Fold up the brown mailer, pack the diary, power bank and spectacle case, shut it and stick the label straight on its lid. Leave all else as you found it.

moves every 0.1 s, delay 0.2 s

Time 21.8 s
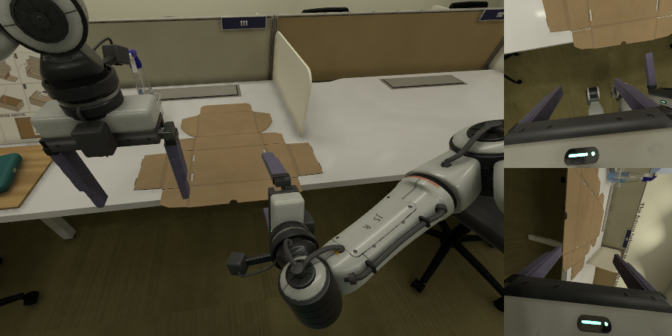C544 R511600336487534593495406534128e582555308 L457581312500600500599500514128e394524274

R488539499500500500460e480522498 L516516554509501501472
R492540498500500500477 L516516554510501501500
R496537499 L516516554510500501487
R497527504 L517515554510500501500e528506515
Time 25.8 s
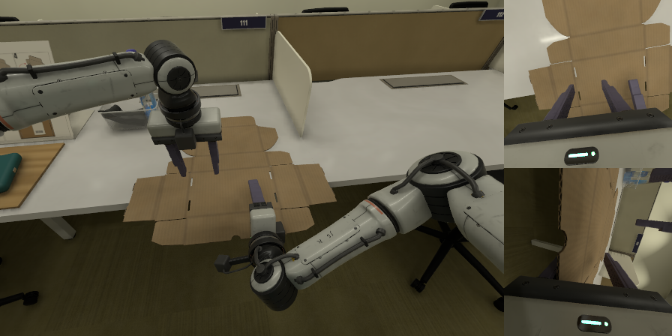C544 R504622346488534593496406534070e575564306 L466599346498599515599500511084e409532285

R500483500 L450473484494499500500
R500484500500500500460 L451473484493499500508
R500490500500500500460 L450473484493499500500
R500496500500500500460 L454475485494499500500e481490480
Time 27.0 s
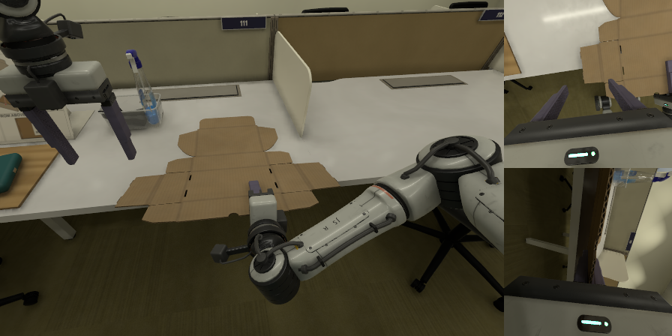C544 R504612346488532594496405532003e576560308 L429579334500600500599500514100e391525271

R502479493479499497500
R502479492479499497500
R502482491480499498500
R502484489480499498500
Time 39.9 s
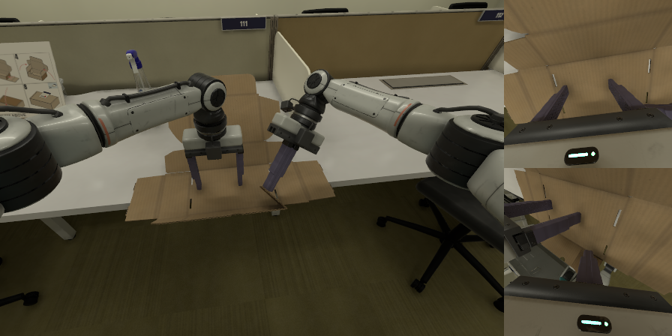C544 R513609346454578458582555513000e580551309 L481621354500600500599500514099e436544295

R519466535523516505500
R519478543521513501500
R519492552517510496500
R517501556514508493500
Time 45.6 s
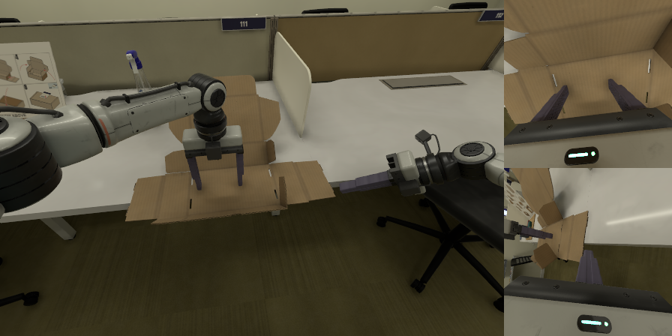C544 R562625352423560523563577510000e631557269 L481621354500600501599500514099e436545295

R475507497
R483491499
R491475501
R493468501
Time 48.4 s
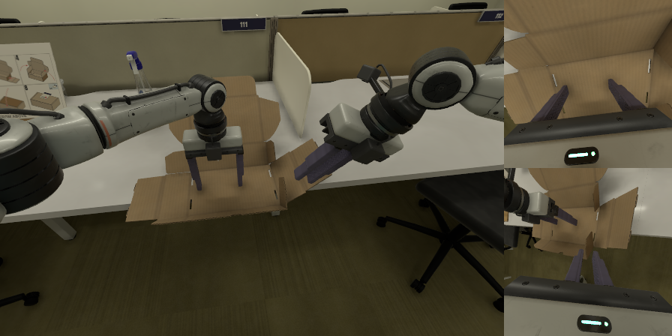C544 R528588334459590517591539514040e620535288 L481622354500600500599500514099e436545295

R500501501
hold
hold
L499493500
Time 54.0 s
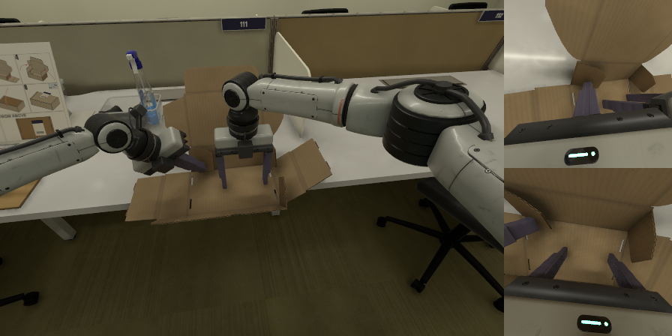C544 R498621356500600501599500514100e557543311 L468616368543577548583446512000e395556275

hold
hold
hold
L499503502
hold
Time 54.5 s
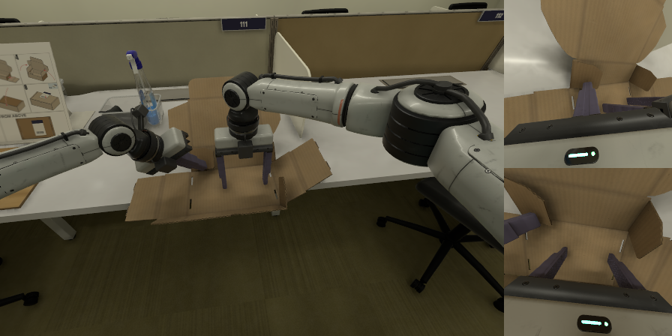C544 R498621356500600501599500514100e557543311 L468616368543576549583446511000e395556275

L499503501
L499503501
hold
hold
L498497490499500500500
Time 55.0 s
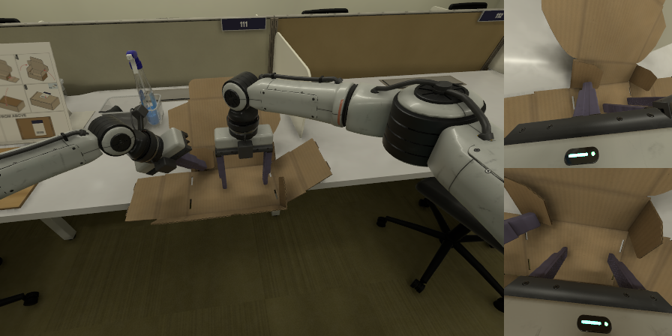C544 R498621356500600501599500514100e557543311 L468616368543576549583446511000e395556275

L496488473498500500500
L493478467493504498500
L489472471486509496500
L486467474480513495500
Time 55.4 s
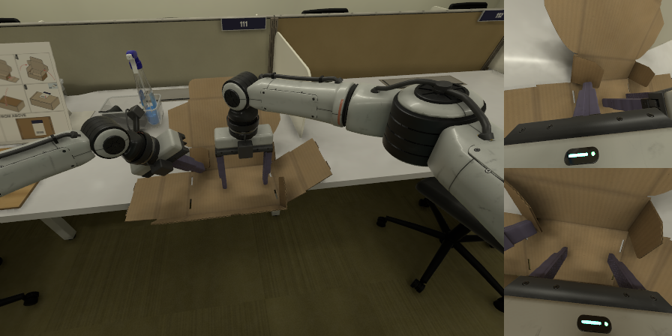C544 R498621356500600501599500514100e557543311 L467612360543577547583446512000e389553270

L483464471476516494500
L483470463478516494500e501486503
L482484455482514496500e493491493
L481497450485511498500
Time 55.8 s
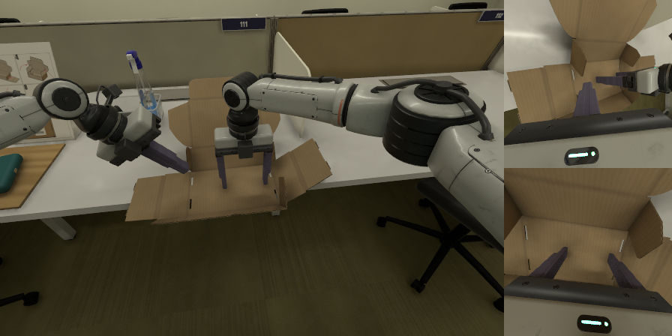C544 R498621356500600501599500515100e557543311 L460598347555582515581443512000e388547270

L482502448487509499500
L483505449489508499500
L485507452489507500500
L491517462491506500500
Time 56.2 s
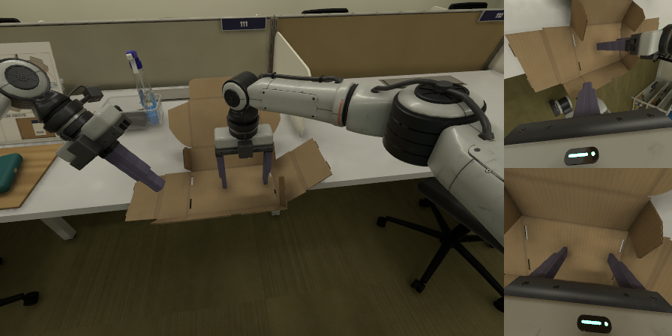C544 R498621356500600501599500514100e557543311 L452596325558581490581443511000e381547262

L499531477494504500500e496508492
L506538489e501511499
L509536497498501500500e504512503
L508528501
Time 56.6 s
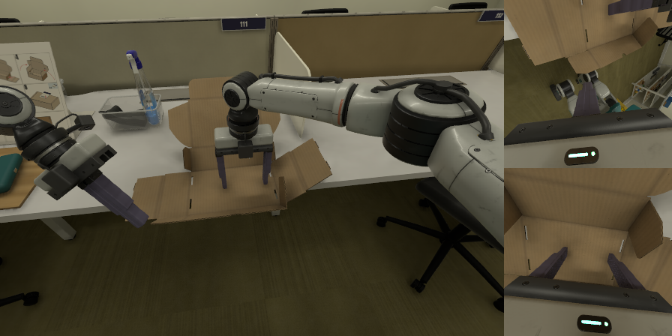C544 R498621356500600501599500514100e557543311 L450605310557579478582444512000e379551258

L505518504500500499500
L502507510500500498500
L499498518500500497500
L497495525502499496500
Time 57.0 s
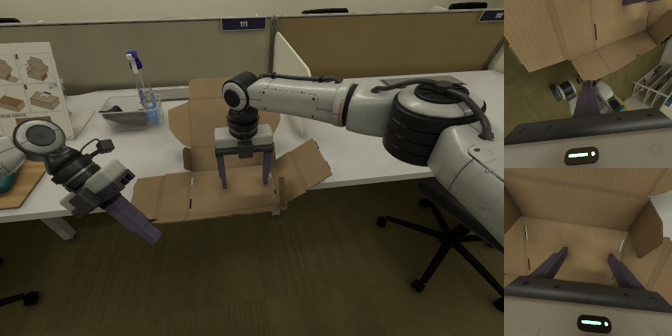C544 R498621356500600501599500514100e557543311 L453615311557579477582444511000e381554260

L496497532503498494500
L499503536503497496500
L504503536503497499500
L511503533503498502500
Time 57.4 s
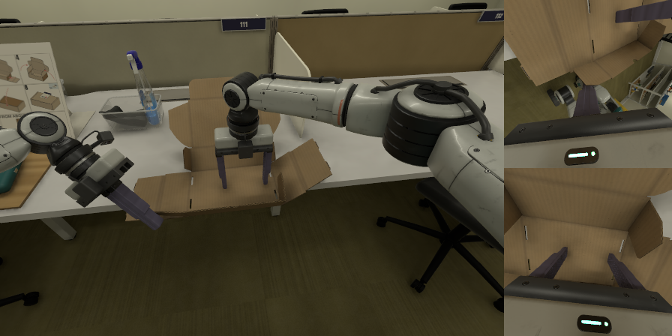C544 R498621356500600501599500514100e557543311 L451613321563575480577437511000e386556266

L517504529502498504500e521495524
L523505523500499504500
L528504517499500504500
L531505508496502503500
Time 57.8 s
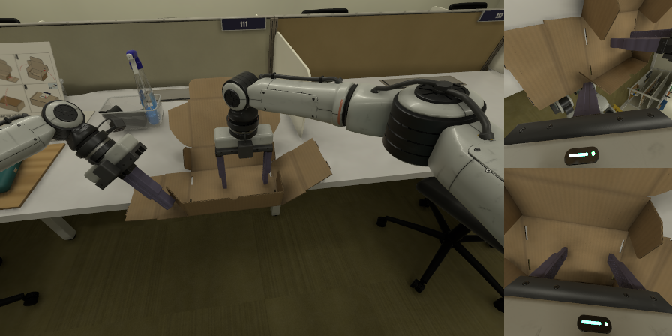C544 R498621356500600501599500514100e557543311 L457614334561577484579440511000e395555275

L531504499494504502500
L525505490492505502500
L517506483490506502500
L508505485492505501500
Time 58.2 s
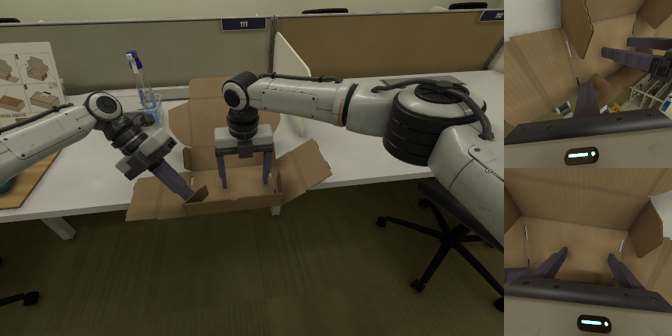C544 R498621356500600501599500514100e557543311 L470615336557578476582444511000e406556283

L503503493496503500500
hold
hold
L499500503
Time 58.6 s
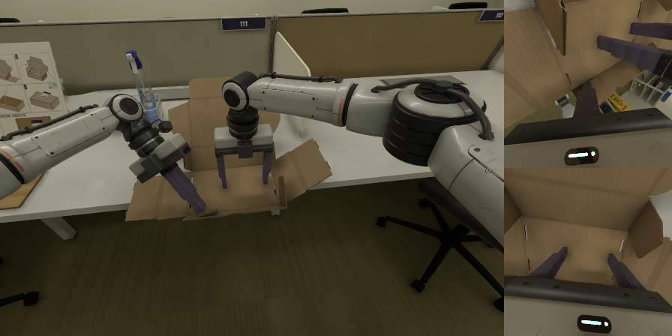C544 R498621356500600501599500514100e557543311 L473616331554576465583446511000e409556285

L494492517500499499500
L487482531502497499500
L483474532509493500500e491482499
L481470526516489500510e461479483
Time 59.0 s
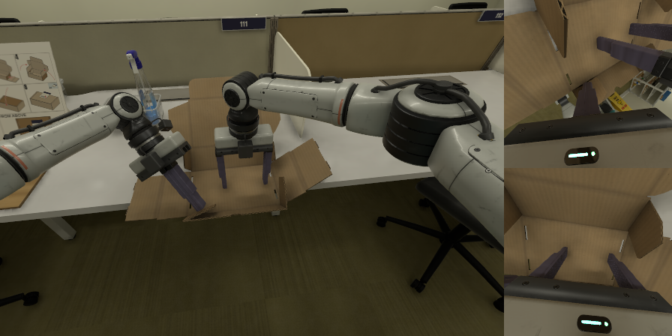C544 R498621356500600501599500514100e557543311 L471613335556576466583445512000e413554287

L479467520520489500507e450482472
L481469516521493501523
L487476511522505503500
L492486506521518507540
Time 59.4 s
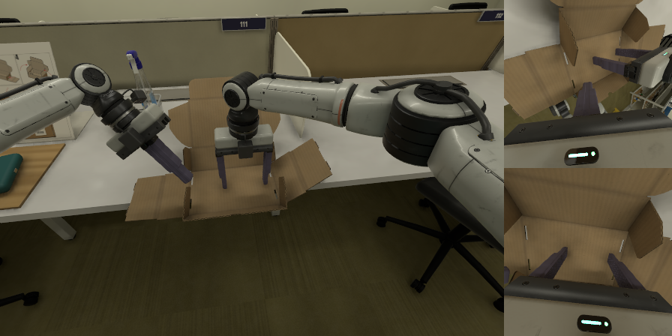C544 R498621356500600501599500514100e557543311 L463600345558581494582443509000e396546278

L496494503520528510540
L499499501519534512540
L501501500519537513538e508491507
L501501499519538514540
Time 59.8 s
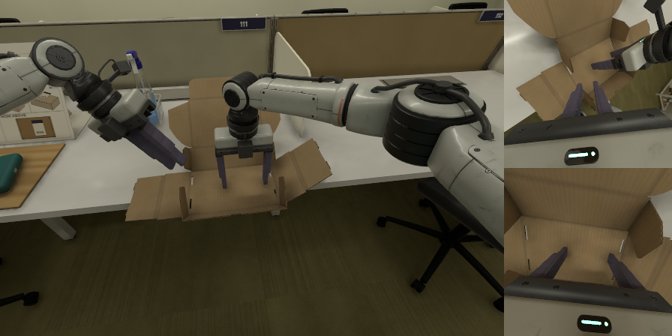C544 R498621356500600501599500514100e557543311 L460594347548587505583456467044e395543277

L499501499519537514540
L500501499519537514540
L500501499519537513540e498493499
L500501500518535512540
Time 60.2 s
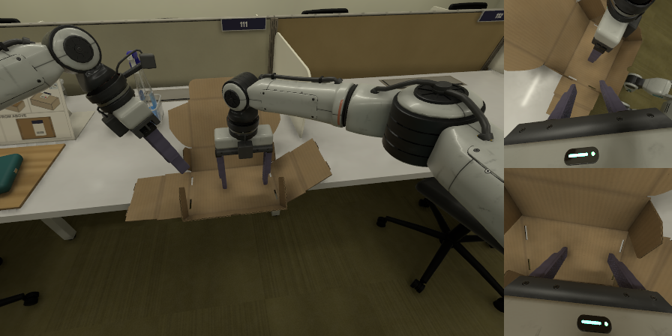C544 R498621356500600501599500514100e557543311 L460594346533594509556489418080e396540279

L499501501511522508500
hold
L500501502
hold
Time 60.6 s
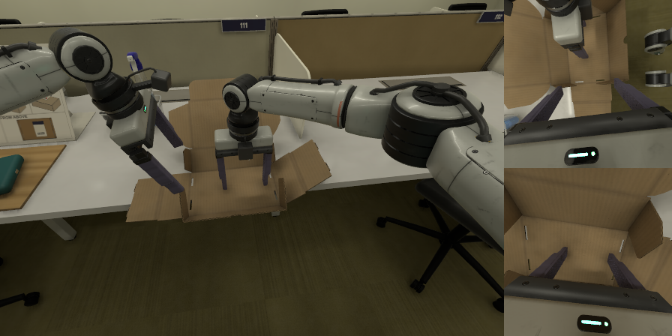C544 R498622356500600501599500514100e557543311 L460594345523596518518514403127e395540278

hold
hold
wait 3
L500506501503499500500
L500511501505499501500
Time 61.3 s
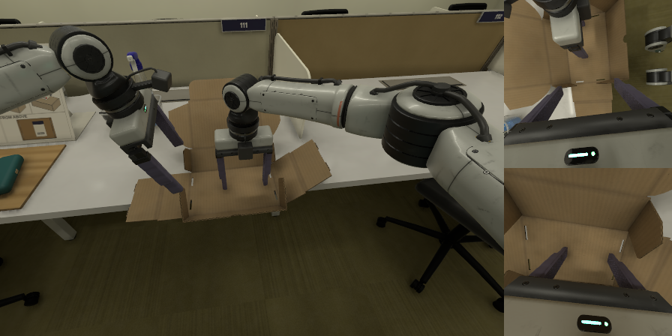C544 R498622356500600501599500514100e557543311 L460594345524596517518513403127e395539278

L499513501506498501500
L500512502506498501500
L499510509
L498510516
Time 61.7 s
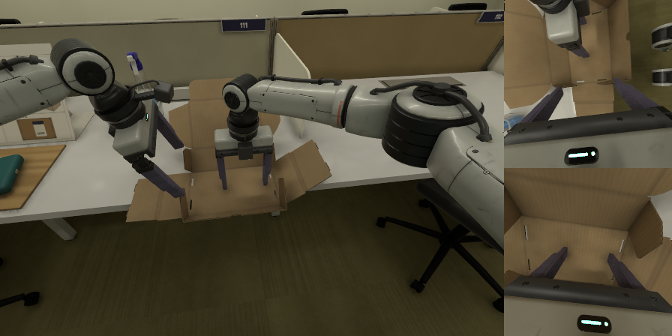C544 R498622356500600501599500514100e557543311 L460598345522594525520521404127e392541275

L497512520499501500500
L496514520498501500500
L497514513494502500500
L498514506491503500500
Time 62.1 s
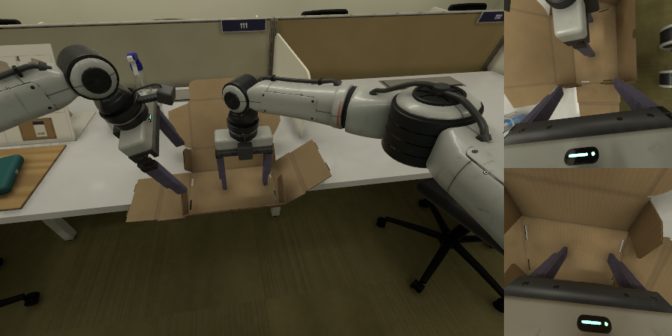C544 R497622356500600501599500514100e557543312 L459599351523594526521521404126e396543279

L499514503490503500500
L499513501491503500481
L501511498496502500500
L502510494501500501464
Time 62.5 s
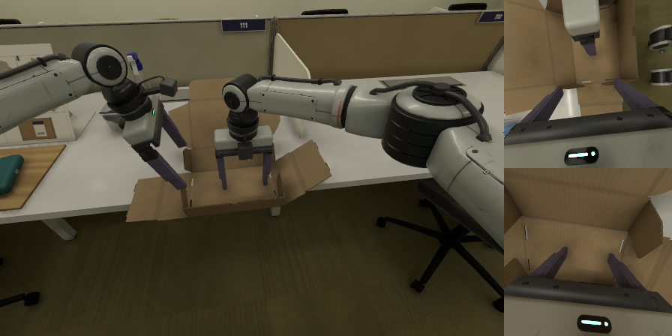C544 R497622356500600501599500514100e557543311 L459602354525596511518507402127e403544284

L502510492502500501500
L502510493500500500482
L502510493498501500500
L502509494496501500486
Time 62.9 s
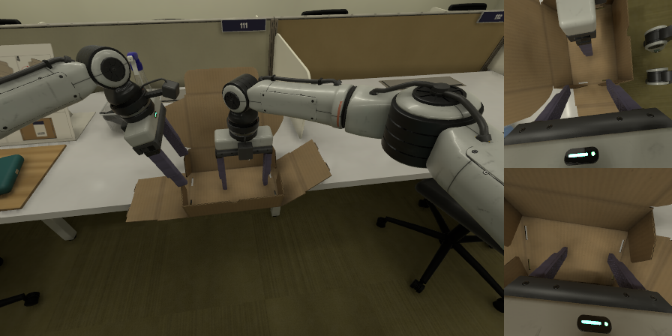C544 R497622356500600501599500514100e557543311 L460603351525596512517508402080e401544282

L503511493494502500500
L502509494494502500500
L502509495495501500500
hold
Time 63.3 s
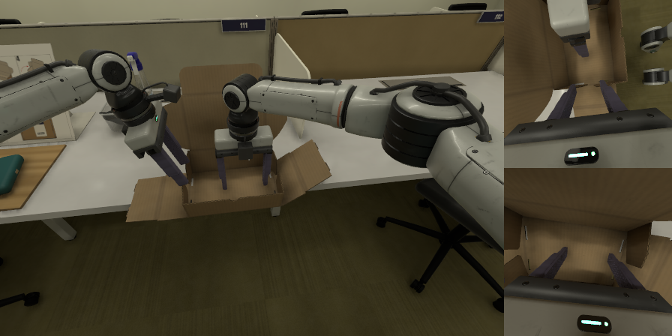C544 R497622356500600501599500514100e557543311 L461604349526596507515503401059e402545283

hold
hold
L501513498498500500487e500500500
L501516498498500500472e500501500
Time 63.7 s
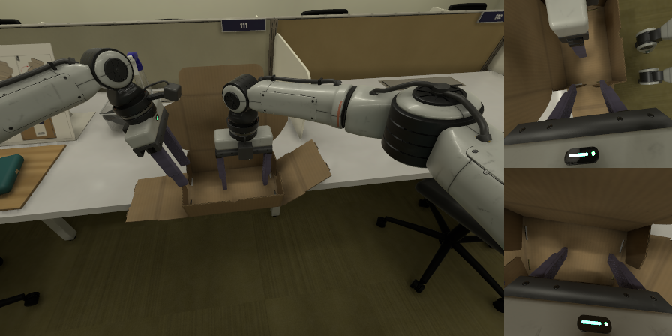C544 R497622356500600501599500514100e557543312 L461604349526596505515501401059e403545283

L501519497e499508498
R501511500499500500482 L500521496e499508499
R503492498 L500522496498501501500e500506500
R506469497499500500463 Le500507499
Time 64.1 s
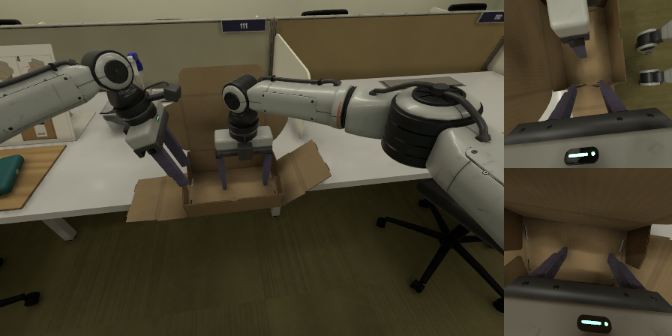C544 R497622356500600501599500514100e557543312 L461606349527596505515501401038e402545283

R507449498
R509446497500500501475
R516452498501500505500 L499512497
R526457499502501510485
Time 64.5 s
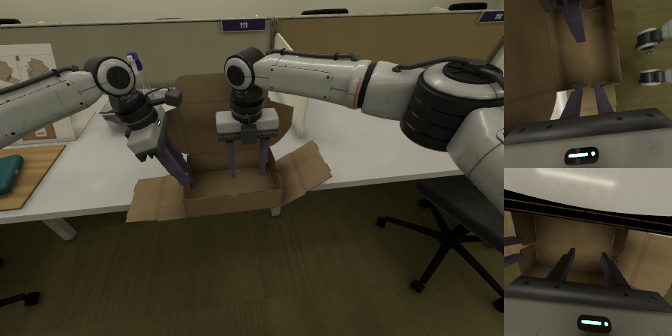C544 R501604354499600501599501515044e563534311 L461607348527596505515501401028e402546282

R539470500503502516500e571492487
R547481501504503521486
R552488501505503523500
R553490501506503524486
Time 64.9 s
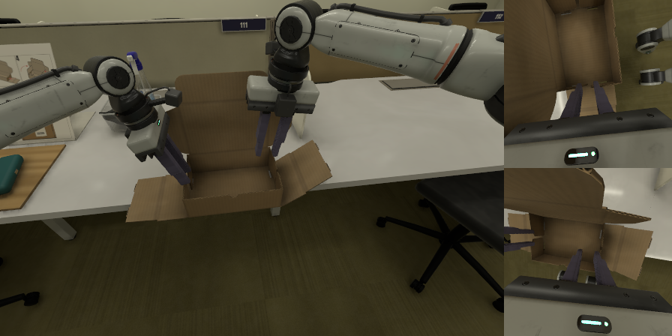C544 R516590354477597507597522512014e592531305 L461607348527596505515501401028e402546282

R553494501505503525500
R553499502505503525500
R549512504504504524500
R543526505503505523500e529518458
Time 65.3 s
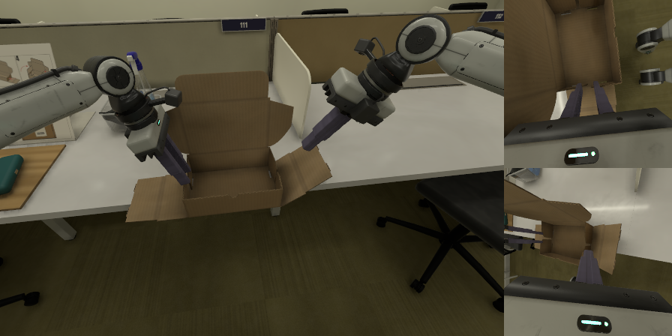C544 R539586354444581517583555512000e623541284 L461607348527596505515501401028e402546282

R530538505502504519500e516515473
R516542504501503513500
R500537501500502506500
R489527499
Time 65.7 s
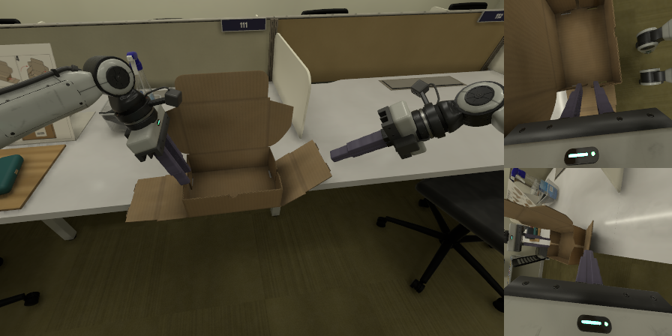C544 R553600356424561523565576510000e631549271 L461607348527596505515501401028e402545282

R480515497500500500500
R477507497
R484503499
hold
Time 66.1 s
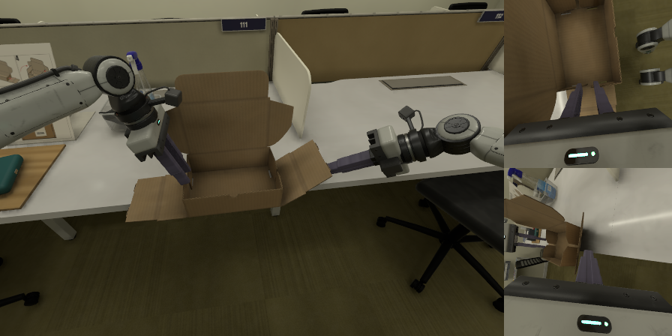C544 R546608355424560523563577509000e630552273 L461607348527596505515501401028e402545282

hold
hold
hold
R500500500
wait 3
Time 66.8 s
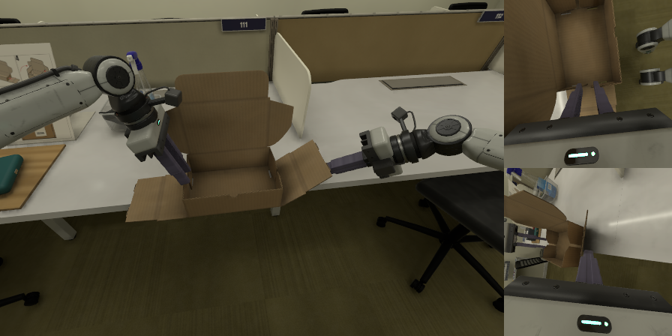C544 R545608354424560524563577509000e630552273 L461607348527596505515501401028e402545282

R492490501501499491527
R484481502502499483540
R478482502503500482540
R476491500502501486540
R474496498501501489523
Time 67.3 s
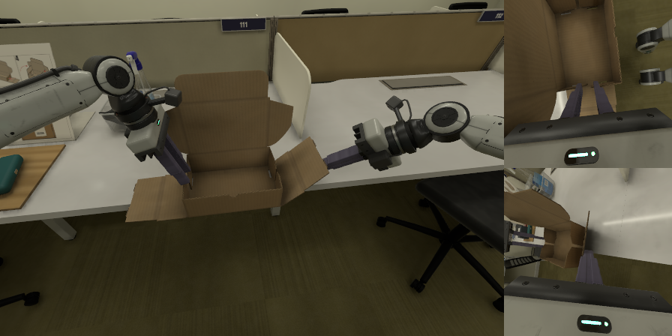C544 R540602355434571525574566512018e627547278 L461607348527596505515501401028e402545282

R474498497501500491507e485488520
R474500497501500493500e485491518
R474501497501500496500
R474504497500499498500
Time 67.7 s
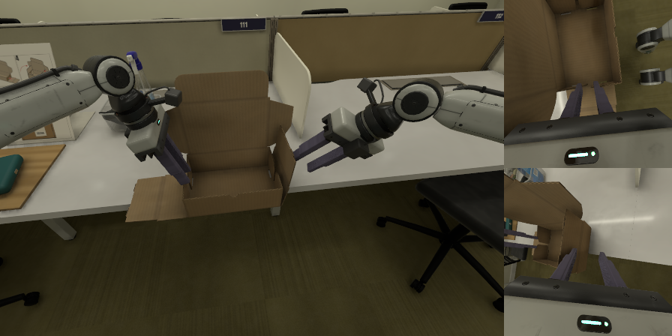C544 R529600354446580527584553513055e621542287 L461606348527596505515501401028e402545282

R475507497
R478512497500500497500
R483517497501500492500
R490521498502499482500
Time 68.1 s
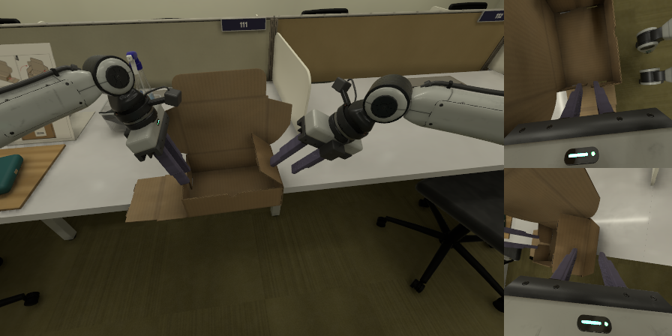C544 R519602352449582528586549513054e615543292 L461607348527596505515501401028e402545282

R497522500503499474494
R501522501503500473500e457485526
R503522501503501476482e460489521
R502523501502501483500
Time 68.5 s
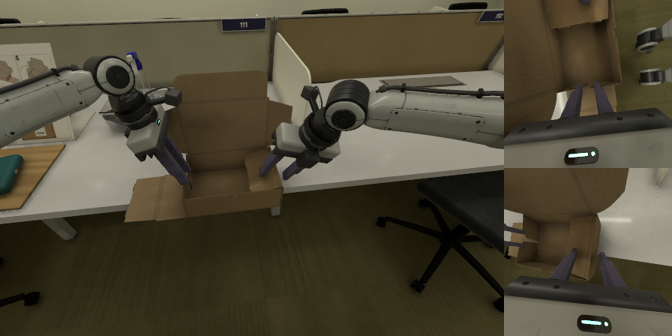C544 R516609352473591531596523515055e600538303 L461607348527596505515501401028e402545282

R500522500501500489475
R504515501
R508507501499500498493
R511502502
